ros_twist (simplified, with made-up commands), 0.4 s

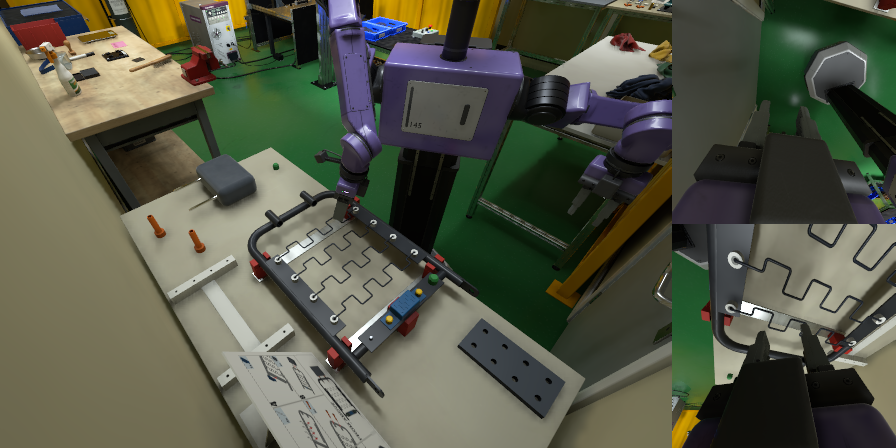R 394 -201 161, 1 -22 -98, 100 3 1, 47. L 341 350 251, 0 0 -100, -50 -87 0, 40. Base. Camera 979 -17 750, -65 -22 -73, -31 95 -2

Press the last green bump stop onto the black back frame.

right_twist: {linear: {x: -0.138, y: -0.233, z: -0.016}, angular: {x: -0.22, y: 0.05, z: -0.70}}
right_gripper: {position: 0.047}
left_twist: {linear: {x: 0.000, y: 0.000, z: 0.000}, angular: {x: 0.00, y: 0.00, z: 0.00}}
left_gripper: {position: 0.040}
cmd_vel: {linear: {x: 0.000, y: 0.000}, angular: {z: 0.000}}
